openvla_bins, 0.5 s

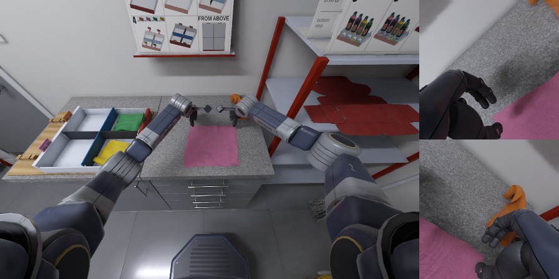R 127 -95 819, 0 60 80, -3 -80 60, 30, tips 15 25 125, 24 69 125, 6 69 125, -10 40 66, -21 39 59. L -87 -96 816, 0 61 80, -7 79 -60, 29, tips 15 -25 124, 23 -69 125, 6 -69 125, -10 -40 66, -21 -39 60. Base. Head 0 52. Camera 636, 0 -61 -79

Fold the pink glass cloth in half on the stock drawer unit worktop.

128 137 147 127 128 129 80 128 128 128 128 128 128 128 128 128 128 128 128 128 128 128 129 137 146 127 127 127 78 128 128 128 128 128 128 128 128 128 128 128 128 128 128 128 128 128 128 128 128
